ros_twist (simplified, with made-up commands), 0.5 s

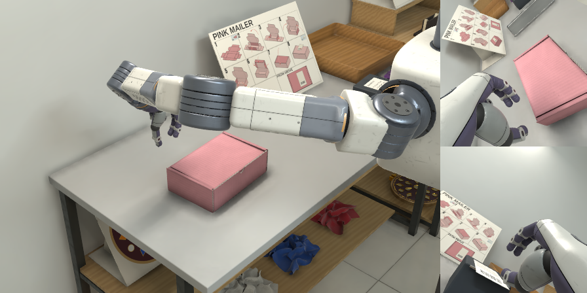R 283 -521 124, 91 0 -41, 41 0 91, 29, tips 15 25 124, 23 69 125, 6 69 126, -10 40 66, -21 39 60. L 616 256 174, 2 0 -100, -6 100 0, 40, tips 15 -19 124, 23 -74 125, 6 -74 125, -10 -40 67, -21 -39 60. Base. Camera -285 1171 967, 52 -66 -54, -78 -62 0

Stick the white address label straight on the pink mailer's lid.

right_twist: {linear: {x: 0.055, y: -0.003, z: -0.073}, angular: {x: 0.00, y: -0.26, z: 0.00}}
right_gripper: {position: 0.026}
right_thumb: {thumb_x: 0.000, thumb_y: 0.003, thumb_z: 0.000}
right_index: {index_x: 0.002, index_y: -0.003, index_z: -0.002}
right_middle: {middle_x: 0.000, middle_y: -0.004, middle_z: -0.001}
right_ring: {ring_x: 0.000, ring_y: 0.000, ring_z: -0.002}
right_little: {little_x: 0.000, little_y: 0.001, little_z: 0.002}
left_twist: {linear: {x: 0.000, y: -0.001, z: 0.000}, angular: {x: 0.00, y: 0.00, z: 0.00}}
left_gripper: {position: 0.040}
left_thumb: {thumb_x: 0.000, thumb_y: 0.000, thumb_z: 0.000}
left_index: {index_x: 0.000, index_y: 0.000, index_z: 0.000}
left_middle: {middle_x: 0.000, middle_y: 0.000, middle_z: 0.000}
left_ring: {ring_x: 0.000, ring_y: 0.000, ring_z: 0.000}
left_little: {little_x: 0.000, little_y: 0.000, little_z: 0.000}
cmd_vel: {linear: {x: 0.000, y: 0.000}, angular: {z: 0.000}}
